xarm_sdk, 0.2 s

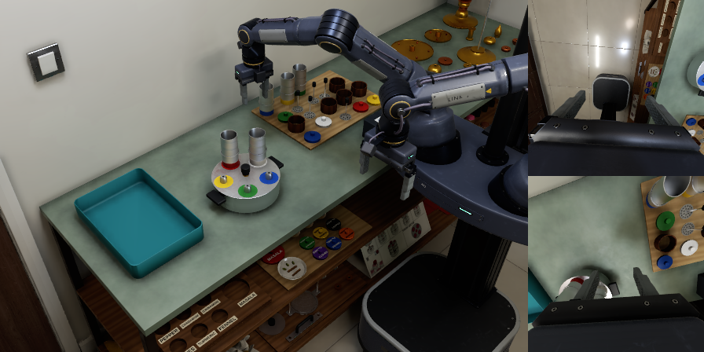R 320 -642 1008, 1 0 -100, -98 18 0, 63. L 445 -33 1129, 0 0 -100, 0 -100 0, 110. Base. Camera 1290 533 2011, -49 -57 -66, -75 66 -2
right.set_servo_cartesian([320.2, -642.0, 1007.8, -179.7, 0.2, -100.6])
right.set_gripper_position(483)
left.set_servo_cartesian([444.6, -32.7, 1129.0, -179.9, 0.1, 0.0])
left.set_gripper_position(850)
base.move(0.0, 0.0, 0.0)

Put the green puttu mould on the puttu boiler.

right.set_servo_cartesian([269.9, -663.2, 999.9, -180.1, -0.1, -103.6])
left.set_servo_cartesian([444.7, -32.6, 1129.1, -179.9, 0.1, 0.0])
base.move(-0.1, 0.0, 0.0)
